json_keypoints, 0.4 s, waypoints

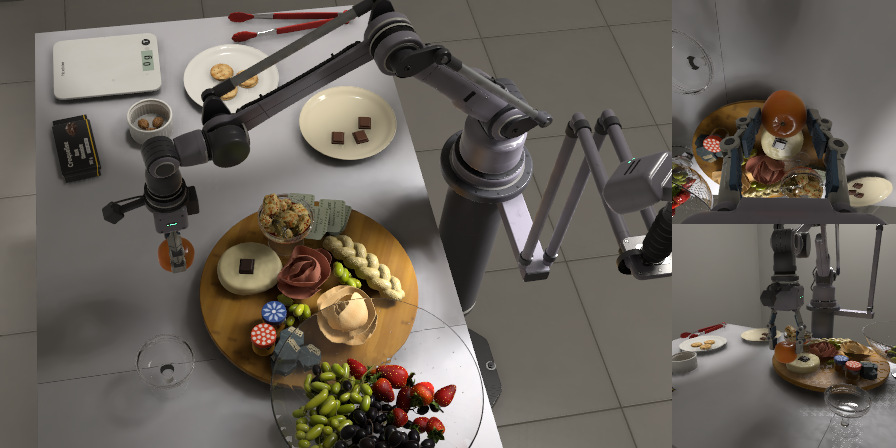R 575 109 903, 0 1 -100, 9 -100 -1, 58. Camera 538 1040 2256, -14 -56 -81, -98 18 5
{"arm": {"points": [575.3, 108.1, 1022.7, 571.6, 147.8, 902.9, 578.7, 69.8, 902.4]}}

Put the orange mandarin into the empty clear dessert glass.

{"arm": {"points": [608.6, 259.5, 1016.7, 605.0, 298.2, 896.9, 612.0, 222.3, 896.5]}}
